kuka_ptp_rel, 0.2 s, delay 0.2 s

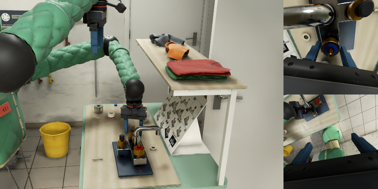R joints 127 40 -83 113 129 -105 80, 538 -97 1376, 0 0 -100, 0 -100 0, 110. L joints 102 44 -106 119 94 -79 -24, 659 126 941, 0 0 -100, -99 14 0, 55. Torso joints 616. Camera 712 -1147 1593, -2 94 -35, 100 3 3

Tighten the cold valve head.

R: PTP_REL {A1 0.11, A2 -0.06, A3 0.05, A4 -0.20, A5 0.11, A6 -0.15, A7 -0.05}
L: PTP_REL {A1 1.02, A2 -0.23, A3 -0.95, A4 0.10, A5 0.42, A6 0.56, A7 23.85}
SET_torso({t1 -2.2})
